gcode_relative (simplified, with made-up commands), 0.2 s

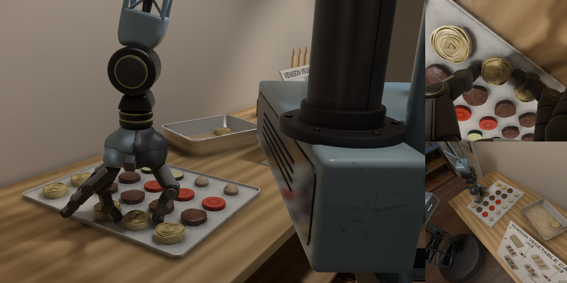R 348 434 31, 0 3 -100, 0 100 3, 57, tips 0 -41 176, 30 125 157, 0 39 178, -30 125 157. Camera -339 305 398, 95 -2 -31, -2 -100 2

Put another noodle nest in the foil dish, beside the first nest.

G91 G1 X-0.1 Y0.4 Z-2.3 A0.0 B0.0 C0.0 S52.1
M100 (thumb) 0.0 -3.0 -0.4
M100 (index) 0.0 -2.6 2.9
M100 (ring) 0.0 -2.6 2.9
